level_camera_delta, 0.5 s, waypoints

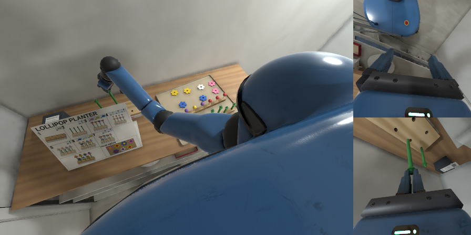R -377 574 509, -48 85 21, -39 1 -92, 10. L -238 750 -103, 0 100 0, -82 0 -58, 94. Base. Camera 824, 0 87 50, 100 0 0

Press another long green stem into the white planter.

R462536511500484502490 L500500500 B500500500
